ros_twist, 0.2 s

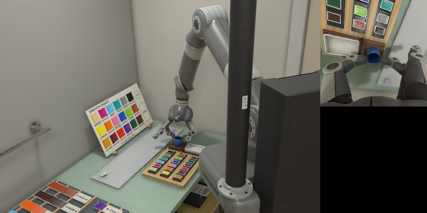R 609 89 64, -1 14 -99, 58 81 11, 32, tips 0 -29 158, 30 107 171, 0 26 160, -30 99 173. Base. Camera -659 500 843, 88 -23 -41, -28 -96 -6

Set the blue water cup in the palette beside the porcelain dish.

twist: {linear: {x: 0.000, y: 0.004, z: -0.009}, angular: {x: -0.15, y: -0.01, z: 0.00}}
gripper: {position: 0.017}
thumb: {thumb_x: 0.000, thumb_y: 0.000, thumb_z: 0.000}
index: {index_x: 0.000, index_y: 0.000, index_z: 0.000}
middle: {middle_x: 0.000, middle_y: 0.000, middle_z: 0.000}
ring: {ring_x: 0.000, ring_y: 0.000, ring_z: 0.000}
cmd_vel: {linear: {x: 0.000, y: 0.000}, angular: {z: 0.00}}
